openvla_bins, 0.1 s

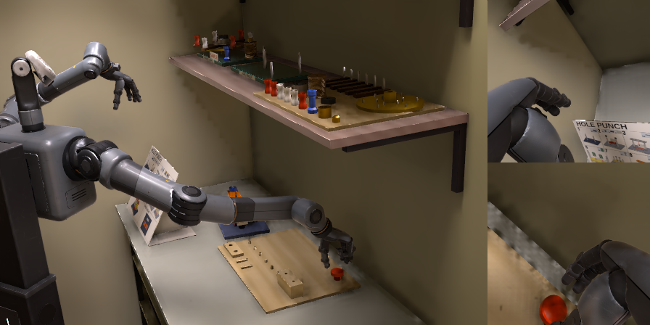R 282 300 1772, 7 94 33, 88 -21 42, 47, tips 17 15 123, 26 79 125, 6 79 125, -13 40 67. L -436 -223 2152, 7 94 33, -49 32 -81, 96, tips 17 13 122, 29 -106 123, 6 -107 125, -18 -107 121. Base. Camera 1779, -7 -94 -33

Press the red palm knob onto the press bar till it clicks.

128 131 129 128 128 128 127 128 128 128 128 128 128 128 128 128 128 128 128 128 128 128 128 128 128 255 128 128 128 128 128 128 128 128 128 128 128 128 128 128 128
